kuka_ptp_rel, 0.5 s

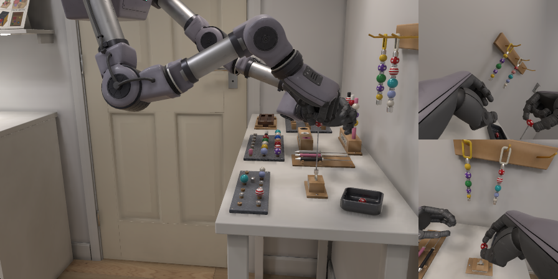R joints 16 16 102 27 -77 29, 569 -299 162, 5 43 -90, 97 -25 -7, 2, tips 15 35 124, 22 60 126, 5 43 69, -12 41 61, -27 39 55. L joints 42 -17 27 100 -43 -51, 620 -186 142, 0 -98 -19, -95 6 -29, 21, tips 15 -29 125, 22 -65 126, 5 -65 125, -12 -65 122, -32 -65 109. Torso joints 620. Base. Camera 481 -1140 338, -17 95 -25, 99 17 -2

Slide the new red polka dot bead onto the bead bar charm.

R: PTP_REL {A1 -1.92, A2 -1.47, A3 -5.57, A4 -0.65, A5 6.78, A6 -3.16}
R: GRIP(0.0)
R: SET_middle({middle_x 0.0, middle_y 0.0, middle_z -1.5})
R: SET_ring({ring_x -0.1, ring_y -0.1, ring_z -1.0})
R: SET_little({little_x -0.3, little_y 0.7, little_z -1.5})
L: PTP_REL {A1 0.03, A2 0.00, A3 -0.06, A4 0.04, A5 0.00, A6 -0.04}
L: GRIP(20.4)
